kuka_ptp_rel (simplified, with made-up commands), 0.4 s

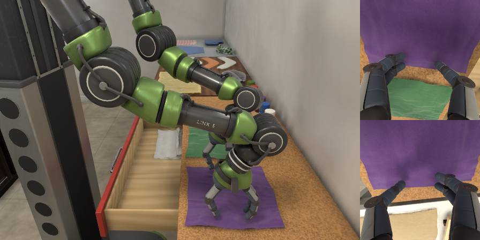R joints -9 19 55 0 -111 -1, 494 -154 855, 5 1 -100, 98 17 5, 60, tips 0 -39 145, 12 38 146, -12 38 147. L joints -21 17 57 19 -106 31, 461 42 855, 5 0 -100, -98 -17 -5, 60, tips 0 39 146, 12 -38 147, -12 -38 147. Torso joints 815. Base. Camera 480 -663 1369, -20 87 -45, 98 21 -2

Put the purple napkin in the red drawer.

R: PTP_REL {A1 0.12, A2 2.12, A3 -5.61, A4 0.17, A5 2.43, A6 -0.22}
R: GRIP(59.9)
L: PTP_REL {A1 0.12, A2 1.68, A3 -4.67, A4 0.09, A5 2.15, A6 -0.97}
L: GRIP(60.0)
